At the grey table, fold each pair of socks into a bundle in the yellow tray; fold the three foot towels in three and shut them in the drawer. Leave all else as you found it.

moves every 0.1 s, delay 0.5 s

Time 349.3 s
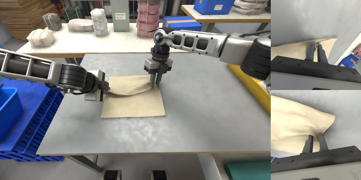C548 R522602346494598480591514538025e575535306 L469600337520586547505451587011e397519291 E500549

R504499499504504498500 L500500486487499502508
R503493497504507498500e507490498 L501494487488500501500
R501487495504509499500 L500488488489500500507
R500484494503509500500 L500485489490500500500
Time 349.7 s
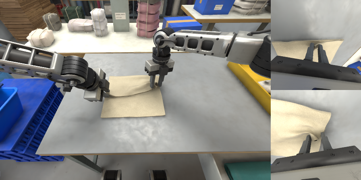C548 R524601346498599487594507534031e577534305 L469600333517592535504464593014e399517292 E500549

R501484495503509500500 L500486490491500500500
R501490497 L501491494494500500500
R500497499501502500500 L500497497
hold
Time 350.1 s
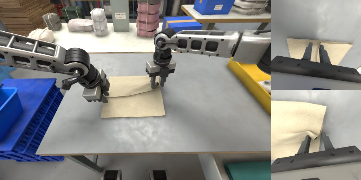C548 R525601345500600494596502527037e580532304 L469600327514597517504482598022e400515293 E500549

hold
R500499500499504500500 L500500502
R500499500499510500503 L500500504500500500503
R500498501499514500500 L500501505499499501500
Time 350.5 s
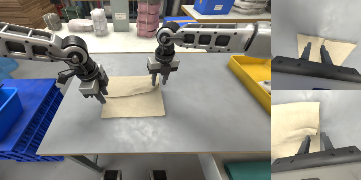C548 R526595344500600498599500516037e584528303 L469594323514599505504495600029e400513292 E500549

R500497502499517500500 L500500506
R499497502500519500500 L501500507
R499497501500519500500 L501500507499499500500
R500497501499518500500 L500500507
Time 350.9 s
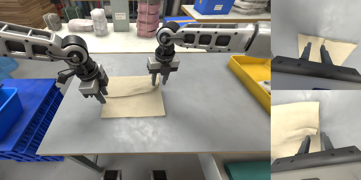C548 R526594343500600498599501513037e584528303 L469594323514599504504495600029e400513292 E500549

R500497502499518500503 L500500507499500500503
R499498502499519500500 L500500506499500501500
R499498502500519500500 L500500506499499501500
R500498501500518500500 L500500506
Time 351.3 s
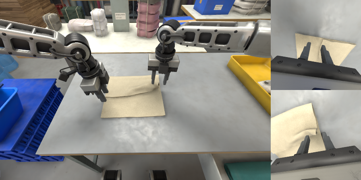C548 R525593344499600497599500484040e583527303 L469594326513599503503496600032e402514294 E500549

R500498501499518500500 L500500506499499500500
R500499502499519500500 L501500506
R499500502499519500500 L501500506499500501503
R499500502500518501500e500497500 L500500506
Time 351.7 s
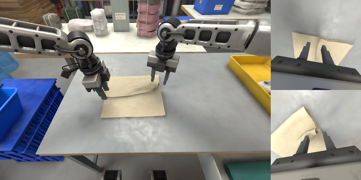C548 R525592345498600496590500457043e583527303 L469594329512599502502498600035e403514295 E500549

R499501502500518502500 L500500506500500500500e504498502
R500501502499518502500 L500500507
R500502502499519501500 L501500507
R499502502500519501500 L501502506
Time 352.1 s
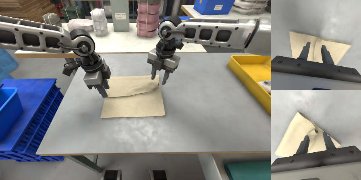C548 R525592345497600496574499433043e583527303 L469594331512599500501499600035e405515296 E500549

R499502502500518501500 L500502506
R499503502499518501500 L500502506
R499504502499518502500 L500502505
R499505501500518502500 L500503504
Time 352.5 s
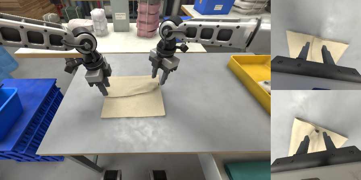C548 R525592346494600496553500415043e584527303 L469594334512599500501500600038e406514297 E500549

R500506501500518501500 L500504503
R500511501499515501500 L501508502
R500516500499511501500 L500512501
R500518500500506500500 L500514501
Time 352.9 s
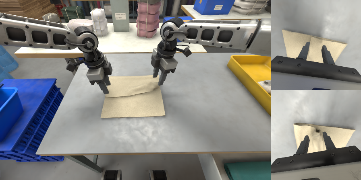C548 R524593347491600497530500405043e584527303 L469595336512599500501500600038e407515298 E500549

R500516500 L500513500
R500510500 L500507500
L500502500
L500500500500500500497
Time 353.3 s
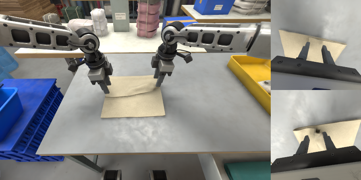C548 R524597348489599499503499400043e585530303 L470598338512599500501500600038e409517299 E500549

hold
hold
hold
hold
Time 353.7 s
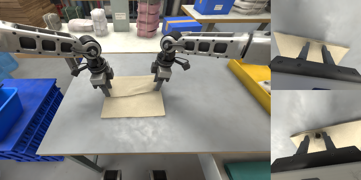C548 R524603348489599500499499400043e585532303 L470602338512599500501500600038e409519299 E500549

R500500500500500500490
R500500500500500500490 L500500500500500500503
R500500500500500500494
hold
L500500500500500500497
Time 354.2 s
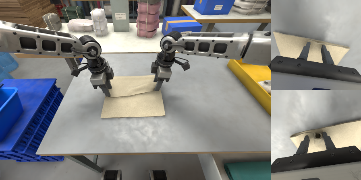C548 R524602348489599500499500400043e585532303 L470602338512599500501500600035e409519299 E500549

hold
R500500500500500500490
R500500500500500500490
R500500500500500500496
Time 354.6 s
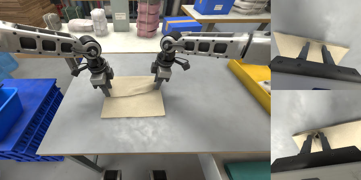C548 R524602348489599500499500400028e585532303 L470602338512599500501500600038e409519299 E500549

hold
hold
L500500500500500500503
R500501500500500500493
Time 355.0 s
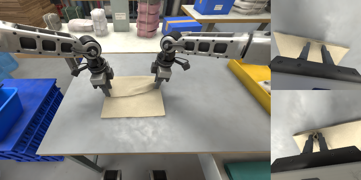C548 R524602348489599500499500400018e585532303 L470602338512599500501500600035e409519299 E500549

R500501500500500500493 L500500500500500500497
hold
hold
hold
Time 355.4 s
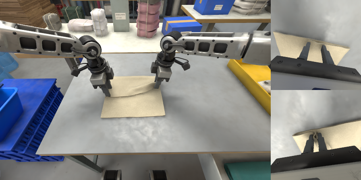C548 R524602348489599500499500400014e585532303 L470602338512599500501500600038e409519299 E500549

hold
hold
L500500500500500500503
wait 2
L500500500500500500497
hold
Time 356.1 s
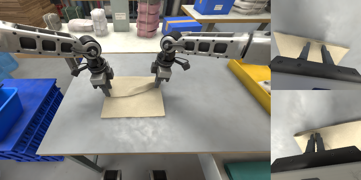C548 R524602348489599500499500400007e585532303 L470602338512599500501500600035e409519299 E500549

hold
hold
hold
hold
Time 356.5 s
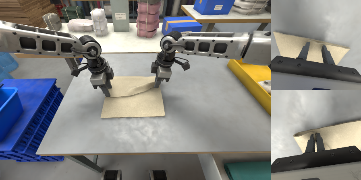C548 R524602348489599500499500400007e585532303 L470602338512599500501500600036e409519299 E500549

L500500500500500500503
hold
hold
L500500500500500500497
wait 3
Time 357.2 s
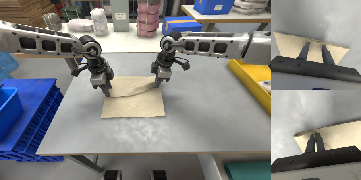C548 R524602348489599500499500400007e585532303 L470602338512599500501500600038e409519299 E500549

hold
hold
L500500500500500500503
hold
hold
L500500500500500500497
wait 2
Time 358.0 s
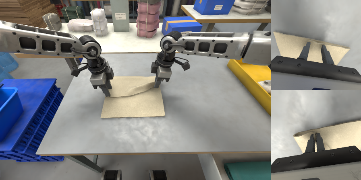C548 R524602348489599500499500400007e585532303 L470602338512599500501500600035e409519299 E500549

hold
hold
hold
hold
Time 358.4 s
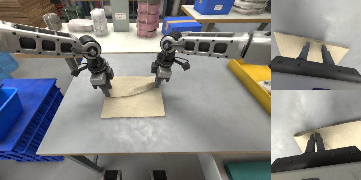C548 R524602348489599500499500400007e585532303 L470602338512599500501500600035e409519299 E500549

L500500500500500500503
hold
hold
L500500501500500500497
hold
L500501500
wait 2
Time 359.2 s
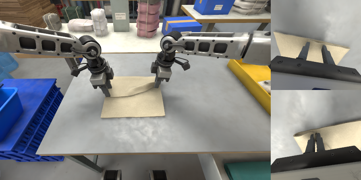C548 R524602348489599500499500400007e585532303 L470602338512599500501500600038e409519299 E500549

hold
L500500500500500500503
hold
L500500500500500500497
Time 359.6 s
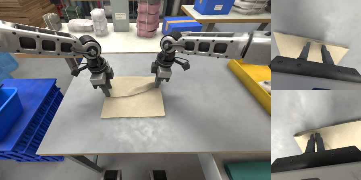C548 R524602348489599500499500400007e585532303 L470602338512599500501500600035e409519299 E500549

hold
hold
hold
hold
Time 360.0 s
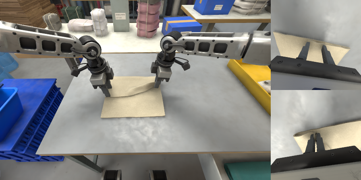C548 R524602348489599500499500400007e585532303 L470602338512599500501500600038e409519299 E500549

hold
L500500500500500500503
hold
hold
L500500500500500500497
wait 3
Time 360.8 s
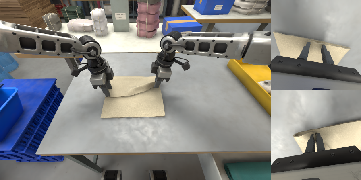C548 R524602348489599500499500400007e585532303 L470602338512599500501500600038e409519299 E500549

hold
hold
L500501500500500500503
L500502500
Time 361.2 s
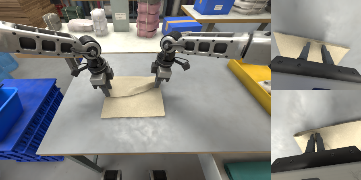C548 R524602348489599500499500400007e585532303 L470602338512599500501500600035e409519299 E500549

hold
L500501501500500500490
L501501503500500500490
L501502504500500500494
L500501504
L500501503500500500493
L500502503
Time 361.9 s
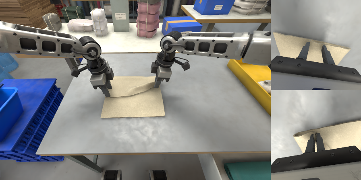C548 R524602348489599500499500400007e585532303 L470603338512599500501500600038e409520299 E500549

L500502504500500500494
L500501504
L500502504500500500496
L500502504
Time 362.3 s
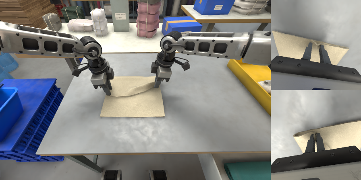C548 R524602348489599500499500400007e585532303 L470603339512599500501499600017e410520300 E500549

L500502503
hold
hold
hold
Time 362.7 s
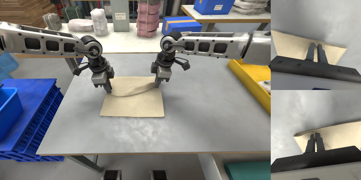C548 R524602348489599500499500400007e585532303 L470603341512599500501499600006e411521300 E500549

hold
hold
hold
L500503501
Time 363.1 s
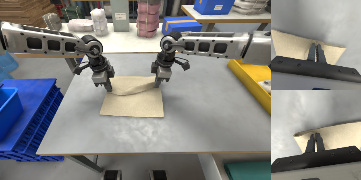C548 R524602348489599500499500400007e585532303 L470603342512599500501499600006e411521301 E500549

hold
L500502500
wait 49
R500496501 L500498501
R500491502500500501500 L500492503
R500487504 L499486505
R500484505 L499482507500499500495
R500483507502500500500 L500481510501499500500
R500484508504500500500 L500483512503500500500
R500487508 L500487511503500500500
R500491506502500500500 L500491508502500500500
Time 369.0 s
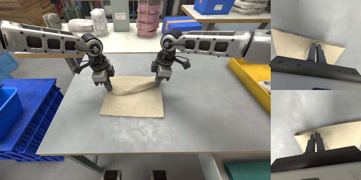C548 R524600348488599500499500400007e585530303 L470601343512599500501500600005e411520300 E500549

L500496504
L500499501501500500500
hold
hold
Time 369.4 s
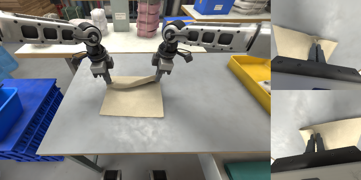C548 R524593351488599503499503400007e585527303 L470593347512599503501497600003e411517300 E500549

hold
R500499501 L500500501
R500496504501500500500 L500496505501500500500
R500493507502500500500 L500492510
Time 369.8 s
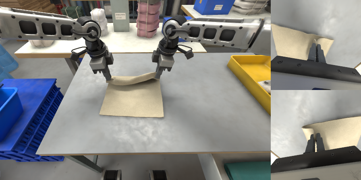C548 R524591352488599504499504400007e585527303 L470592349512599505501495600003e412516300 E500549

R500490510503500500500 L501488516502501500500
R500488512503501500500 L501486519503501500500
R501489514503501500500 L500486521503500500500
R502490516503500500500 L500488523503500500500
R502492518 L501491524
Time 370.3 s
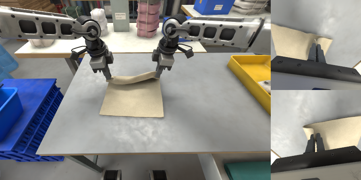C548 R524590354488599506499506400007e585526303 L470590351512599506501494600003e412516300 E500549

R501493519 L501494524
R501495520 L501496525
R501497520 L501497526
R502500520 L501500525
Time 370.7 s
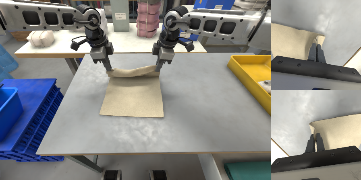C548 R525585360488599510499510401007e583525303 L470584360512599509501491600003e416516302 E500549

R502502519 L501502524
R501502515 L501503520
R500501511 L501502515
hold
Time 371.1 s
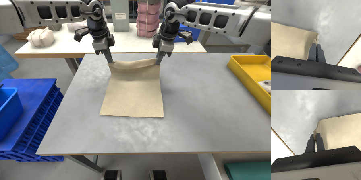C548 R525583367488599510499510401007e578524305 L470582370512599509501490600003e422517305 E500549

R500500502 L500500502
R500500500
hold
hold
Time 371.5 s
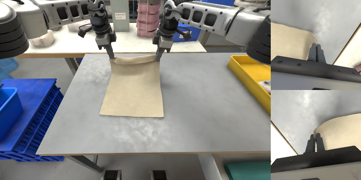C548 R526583375488599510499510401007e571526307 L471583379512599509501490600003e434522308 E500549

hold
R501500496501502500500 L501500496501501500500
R502500491503503499500 L502500490503503500500
R503500486505504499500 L502500484505504500500
R503501482506504500500e527491492 L502501481507504500500
R502504482508502500500 L500503481509502499500e469485490
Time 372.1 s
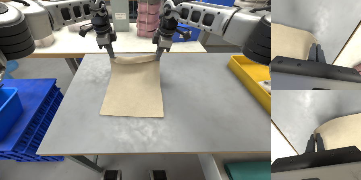C548 R526583376488599511499510401007e569526307 L471583380512599510501490599003e437523308 E500549

R499506482509500499500 L499506482510501499500
R498508482509500499500 L499508483509501499500
R499509483509500499500 L499510483508500499500
R499511484509500500500 L499511484508500499500
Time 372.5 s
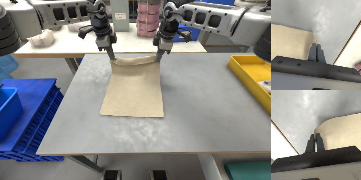C548 R527583371489598517494516401007e579524305 L472583375512598515506484599003e425519306 E500549

R499512485508500500500 L499512484508500499500
R499514485507500500500 L499513485508500500500
R499515486506500499500 L499514486507500500500
R499516487506500499500 L499516487506500500500
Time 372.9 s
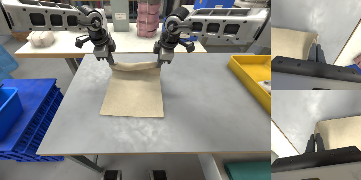C548 R527586363491595530493530405007e588522301 L471586367514595528507470595003e414514301 E500549

R499516489505500500500 L499517489505500499500
R499514492504500500500 L500514492504501499500
R499510494 L500510494503501500500
R500505497501500500500
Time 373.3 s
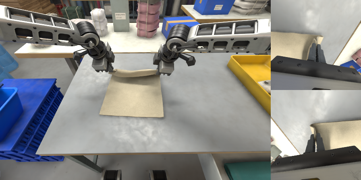C548 R526592356491591541493541409007e592524299 L471591361514591540507459591003e409514298 E500549

R500502499 L500501499
hold
hold
R501501500498499500506 L499502499497499500510
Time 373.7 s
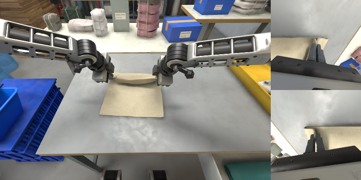C548 R526598352492587548494547412007e593527299 L471598356516587546507453588003e407517298 E500549

R501502499495499500508 L499504497494499500508
R500502495492500500500 L500503493493500500500
R499502490491500501500 L500502490491500501500e504494501
R499501487490500501500 L499501490490500501500
